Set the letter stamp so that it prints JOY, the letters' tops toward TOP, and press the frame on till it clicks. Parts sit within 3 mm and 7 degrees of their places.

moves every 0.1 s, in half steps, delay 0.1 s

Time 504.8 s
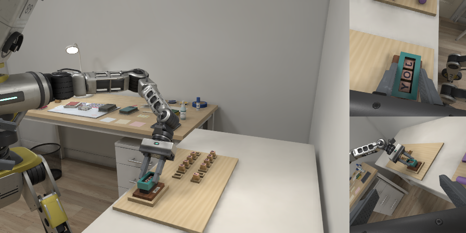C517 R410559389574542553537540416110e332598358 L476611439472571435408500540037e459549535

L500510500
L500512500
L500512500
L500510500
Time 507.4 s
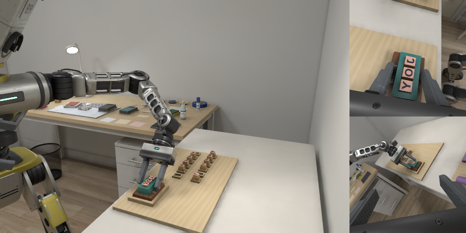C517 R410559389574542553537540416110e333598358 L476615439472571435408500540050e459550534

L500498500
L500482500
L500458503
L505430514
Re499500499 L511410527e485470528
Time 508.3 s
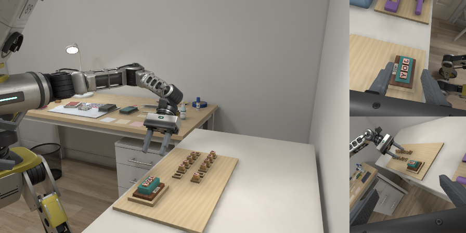C517 R410559389574542553537540416110e332598358 L480590448472571435408500540050e454544542

L505484509
L501494501
hold
hold
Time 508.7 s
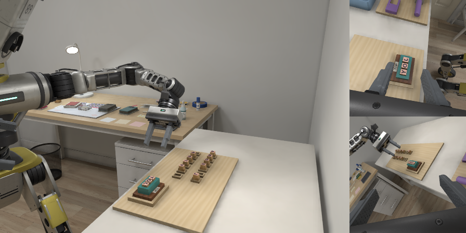C517 R410559389574542553537540416110e332598358 L481586450472571435408500540050e453543544

hold
hold
hold
hold
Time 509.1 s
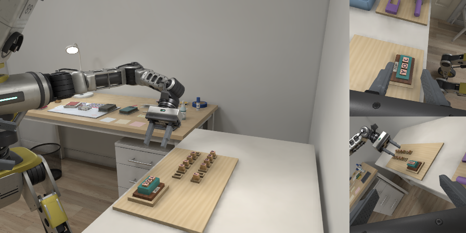C517 R410559389574542553537540416110e332598358 L481586450472571435408500540050e453543544

hold
hold
hold
hold
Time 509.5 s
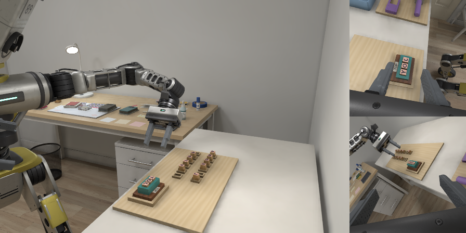C517 R410559389574542553537540416110e332598358 L481587450472571435408500540050e453543544

done
